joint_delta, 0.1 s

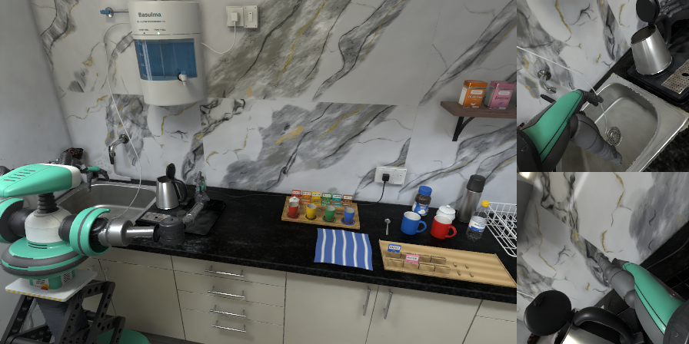R joints 113 83 -113 88 27 30 153, 622 -370 191, 37 93 3, 93 -37 0, 0, tips 64 95 80, 23 81 105, 5 84 111, -13 79 105, -31 69 91. L joints 124 50 -80 126 81 -84 63, 447 71 225, 8 -2 -100, -96 26 -9, 96, tips 15 12 123, 23 -106 124, 6 -106 125, -10 -40 66, -21 -39 60. Torso joints 186. Base. Camera -788 -1060 1010, 88 18 -45, 20 -98 -1

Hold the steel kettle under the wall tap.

R499500500498500502500500t501500499i500500500m500500501r500500500l500500500 L500498500499500499501500t500500500i500500500m500500500r500500500l500500500 B500510499
